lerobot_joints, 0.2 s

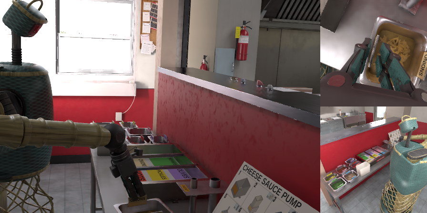R joints 118 74 55 125 83 57 22, 647 -334 106, 34 21 -92, 51 -86 -1, 22. Torso joints 578. Camera 825 -1534 630, -9 98 -17, 99 9 4
{"j1.pos": 117.9, "j2.pos": 74.0, "j3.pos": 54.9, "j4.pos": 125.5, "j5.pos": 83.2, "j6.pos": 57.0, "j7.pos": 21.7, "grip.pos": 19, "t1.pos": 578.0}

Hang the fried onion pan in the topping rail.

{"j1.pos": 117.2, "j2.pos": 73.7, "j3.pos": 54.3, "j4.pos": 125.5, "j5.pos": 81.8, "j6.pos": 56.0, "j7.pos": 22.5, "grip.pos": 19, "t1.pos": 578.1}
